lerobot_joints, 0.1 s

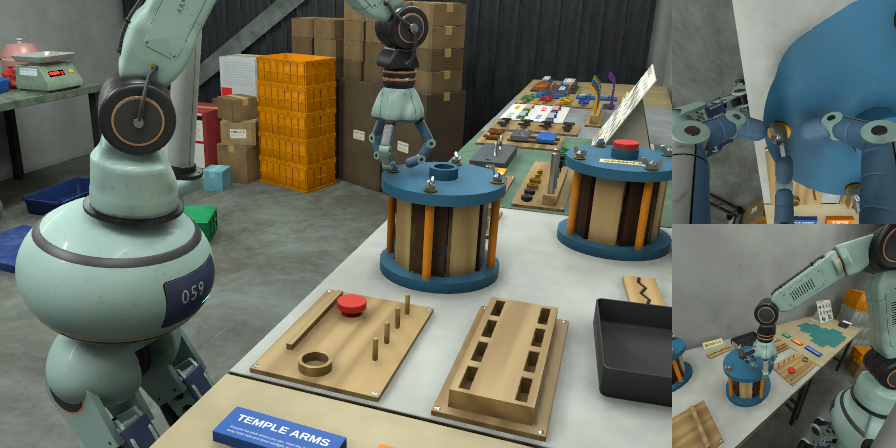R joints -40 16 111 -7 48 76, 329 280 190, -1 -1 -100, 86 -52 0, 36, tips 0 -26 133, 22 13 132, -22 13 133. Torso joints 270. Base. Camera 698 -905 516, -36 87 -33, 92 38 0
{"j1.pos": -39.9, "j2.pos": 15.6, "j3.pos": 110.8, "j4.pos": -7.2, "j5.pos": 48.1, "j6.pos": 75.7, "grip.pos": 25, "thumb_x.pos": 0.0, "thumb_y.pos": -25.8, "thumb_z.pos": 132.8, "index_x.pos": 22.3, "index_y.pos": 12.6, "index_z.pos": 132.4, "middle_x.pos": -22.5, "middle_y.pos": 13.3, "middle_z.pos": 132.6, "t1.pos": 270.2, "forward.pos": 0.0, "left.pos": 0.0, "turn_left.pos": 0.0}

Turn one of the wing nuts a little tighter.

{"j1.pos": -40.3, "j2.pos": 13.8, "j3.pos": 108.8, "j4.pos": -6.9, "j5.pos": 51.8, "j6.pos": 72.0, "grip.pos": 25, "thumb_x.pos": 0.0, "thumb_y.pos": -26.4, "thumb_z.pos": 132.1, "index_x.pos": 21.6, "index_y.pos": 12.2, "index_z.pos": 132.5, "middle_x.pos": -22.5, "middle_y.pos": 13.5, "middle_z.pos": 133.3, "t1.pos": 270.2, "forward.pos": 0.1, "left.pos": 0.0, "turn_left.pos": 0.0}
